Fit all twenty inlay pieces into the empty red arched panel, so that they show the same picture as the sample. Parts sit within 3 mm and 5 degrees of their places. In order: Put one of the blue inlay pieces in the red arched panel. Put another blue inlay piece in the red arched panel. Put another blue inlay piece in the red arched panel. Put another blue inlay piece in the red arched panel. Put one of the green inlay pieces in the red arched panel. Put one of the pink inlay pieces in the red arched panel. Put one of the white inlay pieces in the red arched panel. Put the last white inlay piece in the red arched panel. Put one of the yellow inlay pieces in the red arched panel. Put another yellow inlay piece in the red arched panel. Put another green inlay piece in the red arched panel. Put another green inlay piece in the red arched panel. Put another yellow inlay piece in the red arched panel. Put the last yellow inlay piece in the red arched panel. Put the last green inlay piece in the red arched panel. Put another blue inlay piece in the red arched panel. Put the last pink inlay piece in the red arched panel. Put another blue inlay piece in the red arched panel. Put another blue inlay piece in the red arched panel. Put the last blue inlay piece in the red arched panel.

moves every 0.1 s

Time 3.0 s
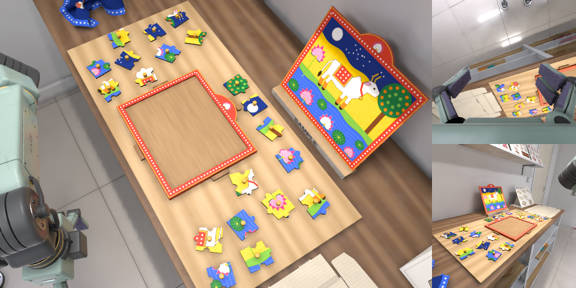C562 R440668279500600500481500598120e403641354

hold
B504500503
B514500512
B529501525
B543502537
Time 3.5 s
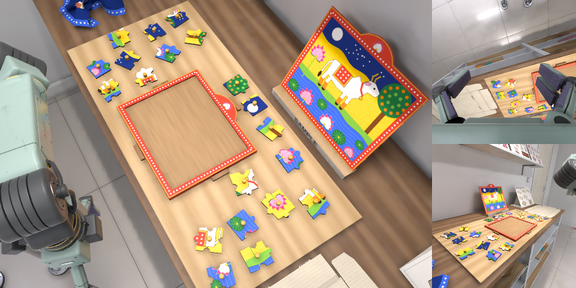C562 R445668285500600500477500597120e406641359

B553503546
B560503551
B564504555
B562504554
B558504551
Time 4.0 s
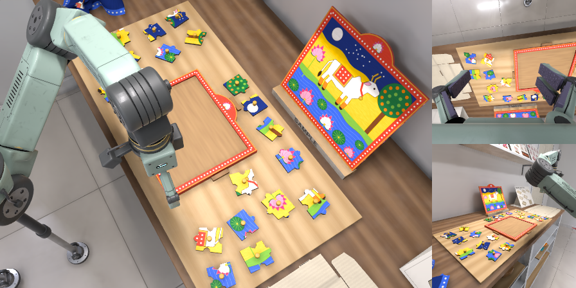C562 R473669321500600500460500592120e420641387

B551503545
B541502535
B527501524
B513500512
hold
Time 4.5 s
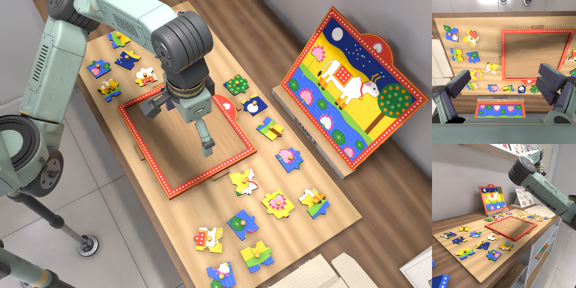C562 R486668346500600499450500586120e426642405

hold
hold
hold
hold
hold
R501502502500500500460
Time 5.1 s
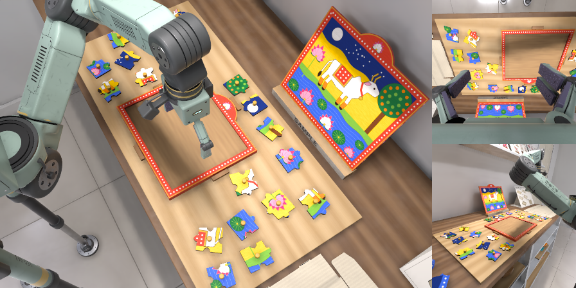C562 R485668346500600500450500587120e426641405

R504505506500500500460
R511512515500499500460
R517520524500499500460
R523528534500499500460
R528533540500498500460
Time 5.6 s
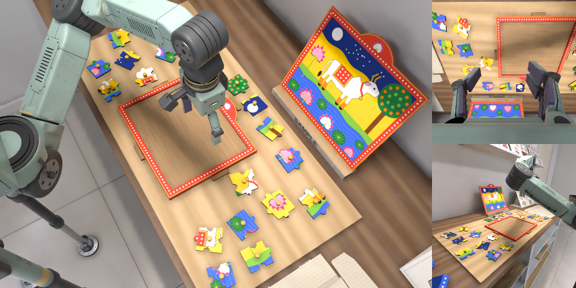C562 R492676355500600500449500586089e427648409

R530536543500498500461
R531537544500498500500e502522510
R530536543501498499500
R531536544501498499500
R530536543501498499500
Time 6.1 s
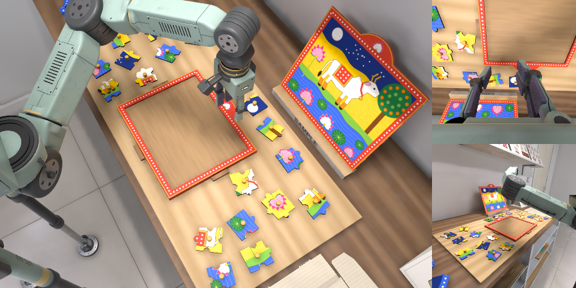C562 R509697380499600499446500584050e429660413

R531536544501498499500
R531536544501498499500
R530535542500498499500
R526531537
R521525530501499499500
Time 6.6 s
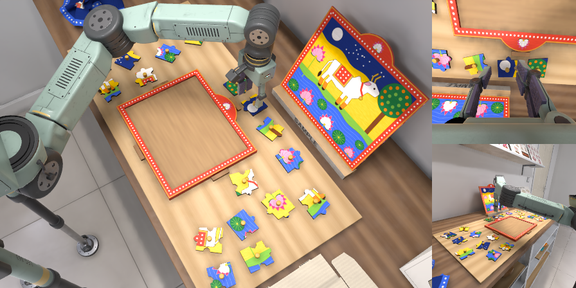C562 R524715401499600499443501582050e435670414

R514516520
R508508510
hold
hold
hold
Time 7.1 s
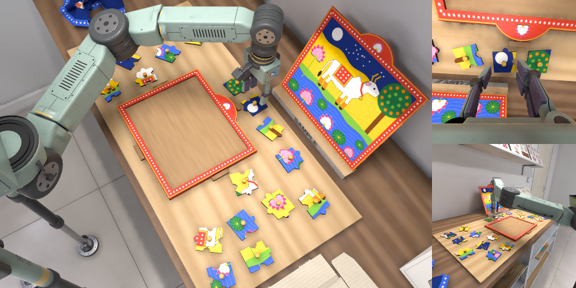C562 R526718405500600500443500582050e438673413

hold
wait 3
R500507499500500500474
R500515499
R499522499
R499522499
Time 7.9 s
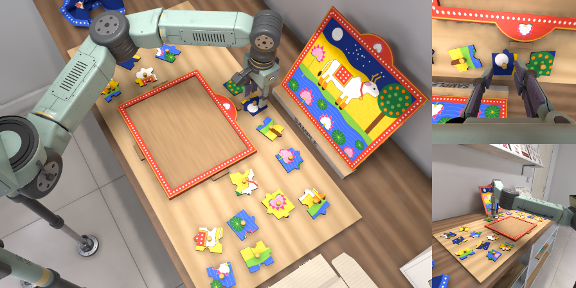C562 R526723405500600500443500582038e437675414

R500516499
R500510500
R500504500
hold
hold
R500500500500500500476
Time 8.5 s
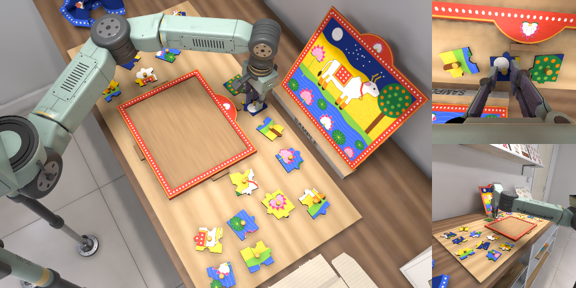C562 R526728405500600500443500582024e437678415

hold
hold
hold
hold
hold
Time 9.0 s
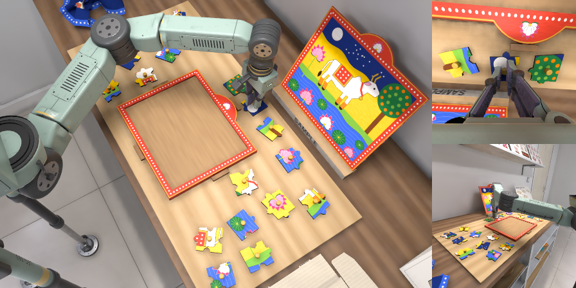C562 R526728405500600500443500582009e437678415

hold
hold
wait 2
R500495500
R500489500500499500500
R498481501500497500500
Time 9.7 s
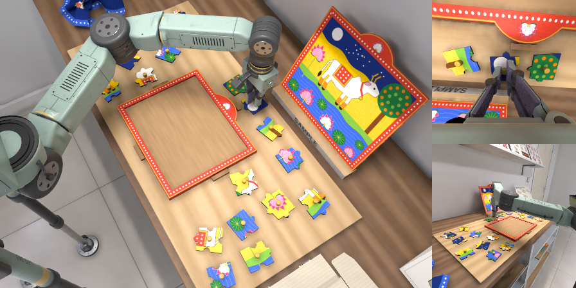C562 R526725405500600500442500581009e437677414

R494478502500494500500
R484479506500485500500
R473486509500476500500
R462492514500466500500
R456497516499459501500
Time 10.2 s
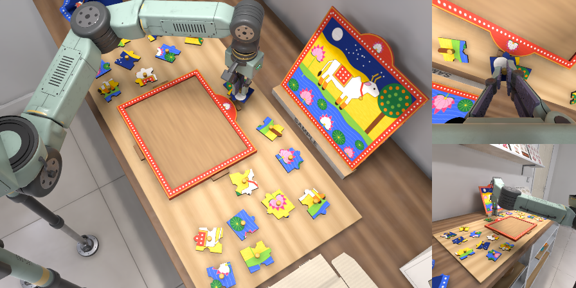C562 R514717409501600501415500552009e427671418

R452500518499455501500
R452500518499455501500
R451500518500454500500
R452500517500455501500
R459503514499462501500
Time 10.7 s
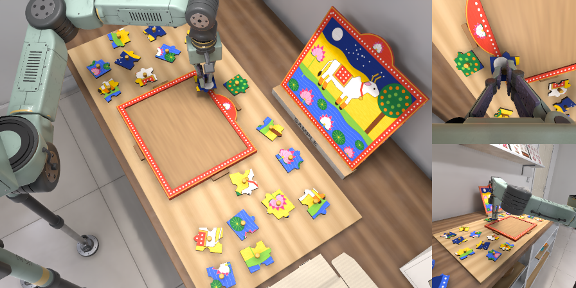C562 R489717418500600500403500475009e401668422

R467505512499469501500
R479508508500480500500
R489510504500489500500
R496510502
R499507501
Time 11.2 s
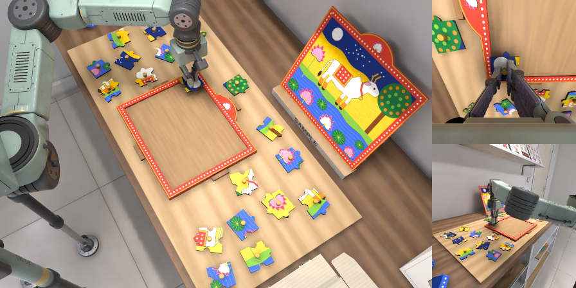C562 R481722421500600500413500450009e391669422

R500503500
hold
hold
R500501500
R500503499500501500500
R500505499
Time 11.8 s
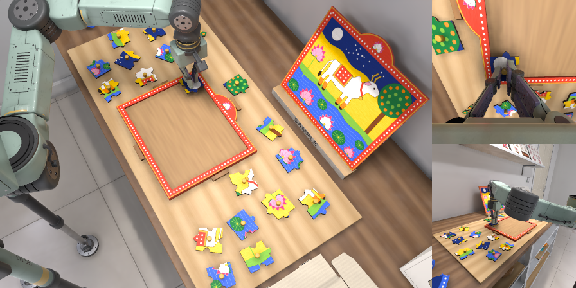C562 R481723421500600500413500451009e391669423

R500506500
R499506500
R499506500
R500505500
R500503500
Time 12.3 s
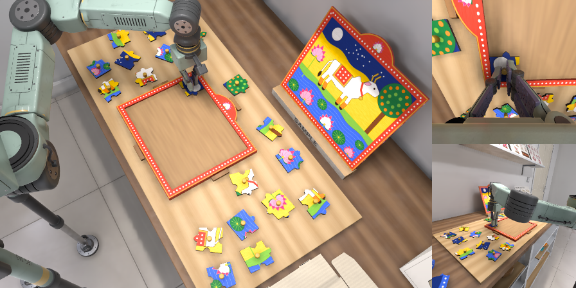C562 R481726421500600500413500451009e390671423

hold
R500501500
hold
R500501500500500500513
hold
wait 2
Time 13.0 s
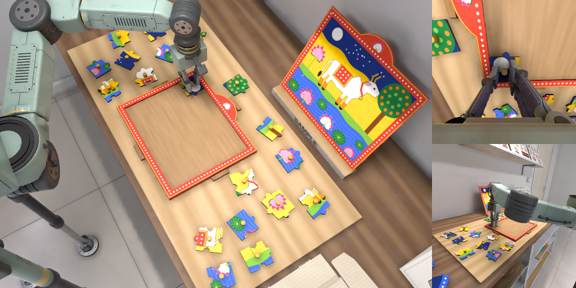C562 R481726420500600500413500451019e390671423

R500499500
R500496500
R500491501500500500528
R497485502
R492482504
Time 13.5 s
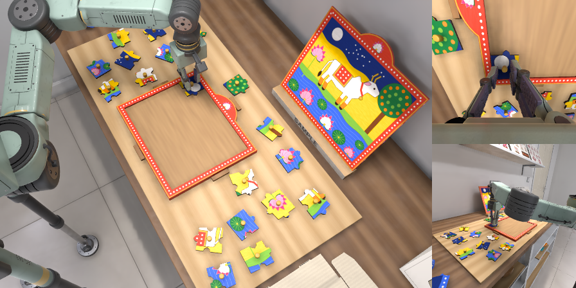C562 R481724421500600500413500451024e390669422

R481484510
R469489517
R457494523
R450498527
R447500529
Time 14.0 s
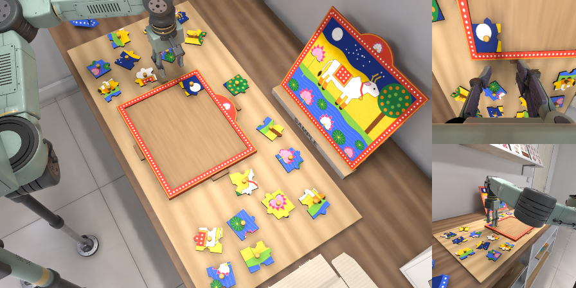C562 R463718430501600500413501451050e373669419

R447501529
R446500528
R447500528
R456500524
R464501520
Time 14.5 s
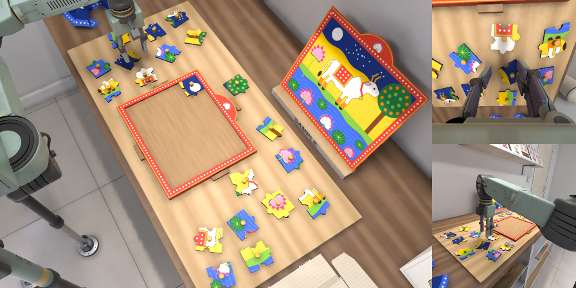C562 R436718444501600500413501451050e353672412

R478500512
R490500505
R497500502
R499500501
hold
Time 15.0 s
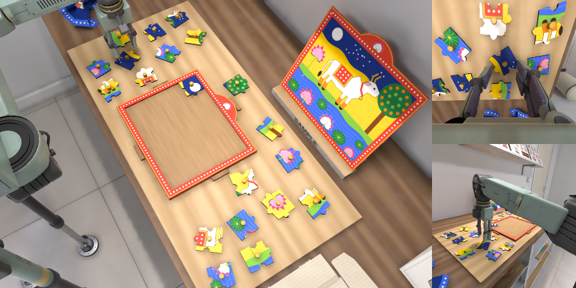C562 R430718447500600500413500451050e349673410

hold
R500508500500500500474
R500516499
R500521499
R500521500
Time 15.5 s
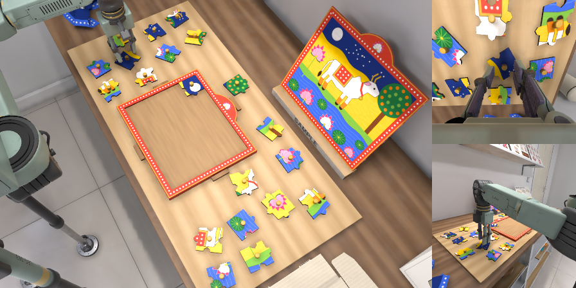C562 R430724447500600500413500451034e348675410

R500517500
R499511500
R500505500
hold
hold
R500500500500500500476
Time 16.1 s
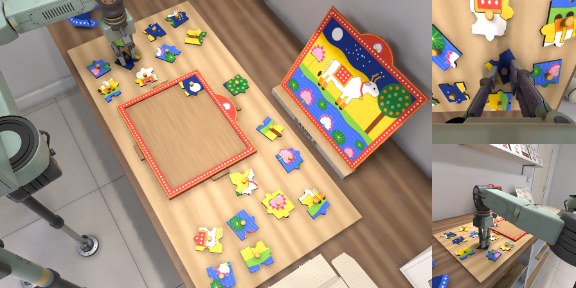C562 R430728447500600500413500451024e348678410

hold
hold
hold
hold
hold
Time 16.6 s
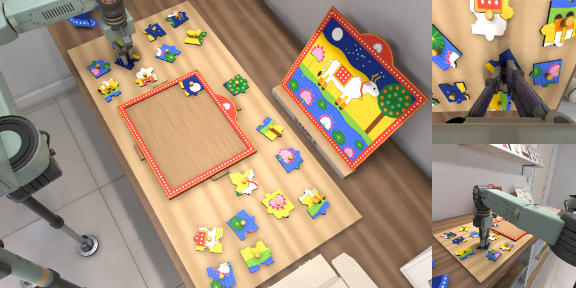C562 R430728447500600500413500451009e348678410

hold
hold
R500495500
R500489500
R502482498500498500500
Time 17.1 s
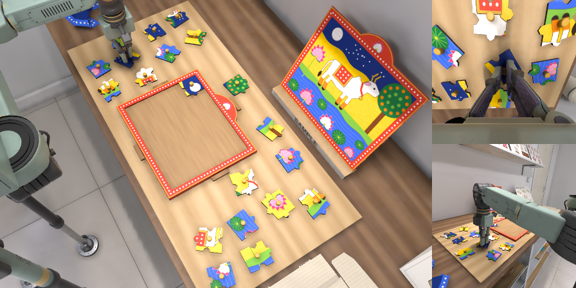C562 R430725447500600500413500451009e348677410

R505479496500494500500
R512481492500484501500
R520486487500474500500
R528492481500464500500
R534497476500456500500
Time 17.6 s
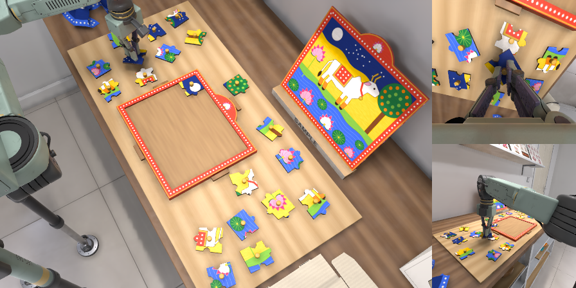C562 R438718442500600500435500424009e353670411

R536500474500452500500
R536500475500452499500
R535500475500452499500
R536500475500452500500
R537500474500451500500e532495509
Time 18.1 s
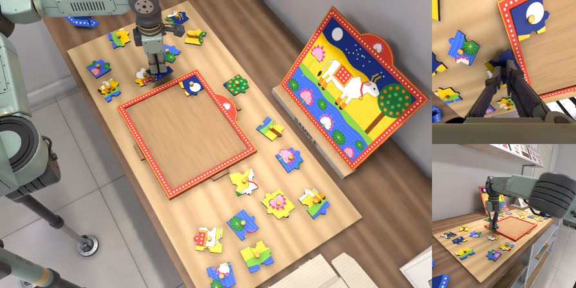C562 R459718427499600500524501403009e368659415

R536500475500452499500e531498508
R536500475500452499500e532502509
R536499475500452499500e535499507
R536500475500453499500e535504507
R535501476500454500500e536502505
